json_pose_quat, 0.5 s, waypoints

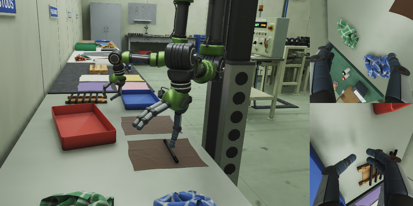R 456 -323 890, 46 -5 -89, 89 2 46, 24, tips 0 -21 145, 12 20 147, -12 20 147. L 355 510 1003, 53 20 -82, -77 -28 -57, 126, tips 0 75 145, 12 -74 147, -12 -74 147. Base. Camera 523 1224 1316, -21 -94 -29, -98 21 4
{"right": {"position": [0.456, -0.323, 0.890], "rotation": [0.188, 0.684, 0.689, 0.148], "gripper": 0.024, "thumb": [0.000, -0.021, 0.145], "index": [0.012, 0.020, 0.147], "middle": [-0.012, 0.020, 0.147]}, "left": {"position": [0.355, 0.510, 1.003], "rotation": [0.246, -0.783, 0.546, -0.170], "gripper": 0.126, "thumb": [0.000, 0.075, 0.145], "index": [0.012, -0.074, 0.147], "middle": [-0.012, -0.074, 0.147]}, "base": [0.000, 0.000, 0.000]}

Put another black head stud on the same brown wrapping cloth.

{"right": {"position": [0.511, -0.479, 0.884], "rotation": [0.112, 0.710, 0.687, 0.110], "thumb": [0.000, -0.022, 0.145], "middle": [-0.012, 0.019, 0.147]}, "left": {"position": [0.355, 0.509, 1.004]}}
